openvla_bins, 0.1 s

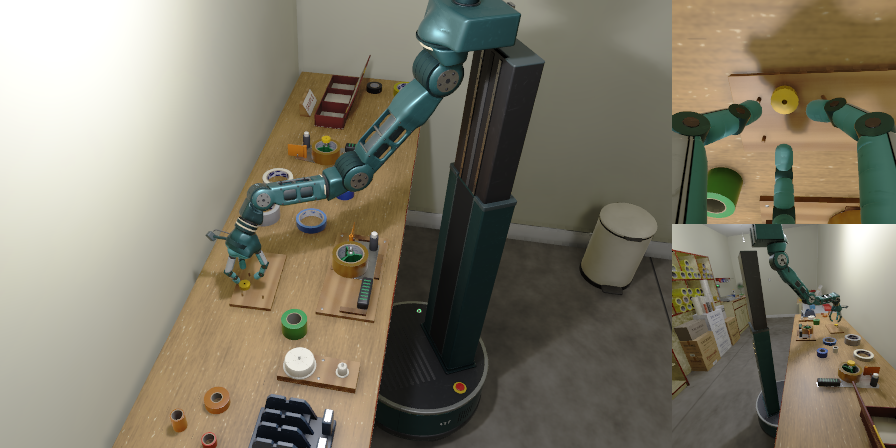R -256 138 1687, -5 76 64, 65 -47 60, 48, tips 0 -32 153, 28 16 153, -28 16 153. Base. Camera 1290, 1 -75 -66

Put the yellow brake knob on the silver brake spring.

127 130 131 128 135 131 82 128 128 128 128 128 128 128 128 128 128 128 128
